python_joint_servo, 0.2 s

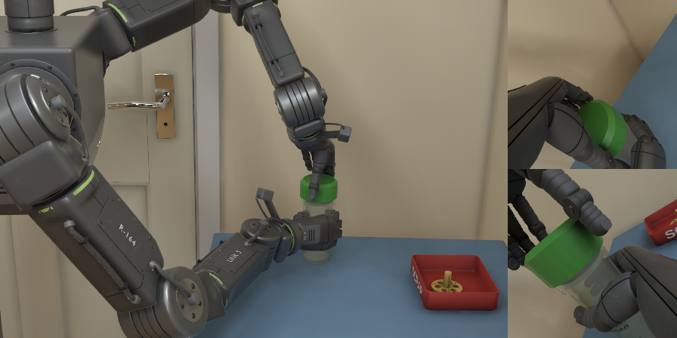R joints 29 -3 -67 74 -49 -22 160, 494 243 897, 17 97 -16, 98 -17 1, 24, tips 13 17 103, 18 56 104, 4 51 105, -10 58 101, -22 67 92. L joints 117 29 -137 113 76 -81 145, 491 217 966, 0 0 -100, -43 -90 0, 81, tips 13 9 104, 18 -87 105, 3 -87 106, -11 -87 102, -23 -85 87. Torso joints 748. Base. Camera 287 -1091 1466, 6 94 -34, 100 -6 1
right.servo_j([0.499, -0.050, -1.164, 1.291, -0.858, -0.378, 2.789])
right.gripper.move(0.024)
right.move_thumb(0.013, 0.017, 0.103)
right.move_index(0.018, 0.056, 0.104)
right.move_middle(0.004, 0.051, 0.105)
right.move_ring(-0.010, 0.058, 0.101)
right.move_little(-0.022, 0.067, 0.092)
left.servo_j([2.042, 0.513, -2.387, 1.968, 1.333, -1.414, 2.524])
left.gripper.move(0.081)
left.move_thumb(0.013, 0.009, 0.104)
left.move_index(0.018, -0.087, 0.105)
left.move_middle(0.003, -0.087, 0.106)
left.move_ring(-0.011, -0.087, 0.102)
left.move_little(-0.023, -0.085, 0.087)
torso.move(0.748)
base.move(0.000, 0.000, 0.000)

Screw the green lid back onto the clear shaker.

right.servo_j([0.492, -0.053, -1.156, 1.280, -0.875, -0.368, 2.800])
right.gripper.move(0.009)
right.move_thumb(0.012, 0.041, 0.097)
right.move_index(0.017, 0.040, 0.100)
right.move_middle(0.003, 0.046, 0.102)
right.move_ring(-0.011, 0.054, 0.099)
right.move_little(-0.017, 0.068, 0.091)
left.servo_j([2.044, 0.514, -2.387, 1.965, 1.334, -1.411, 2.518])
left.move_thumb(0.013, 0.005, 0.105)
left.move_index(0.018, -0.086, 0.105)
left.move_middle(0.003, -0.085, 0.106)
left.move_ring(-0.011, -0.085, 0.102)
left.move_little(-0.023, -0.084, 0.088)
